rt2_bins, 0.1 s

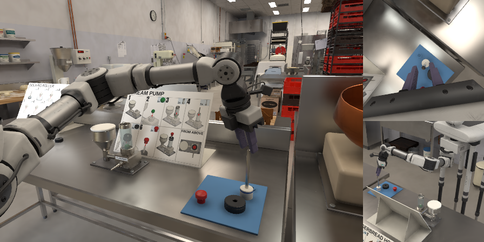R 781 -229 167, 32 -13 -94, -39 -92 0, 30. Camera 219 -473 405, 73 63 -27, 65 -76 -3

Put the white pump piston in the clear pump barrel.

0 129 129 119 126 129 128 186
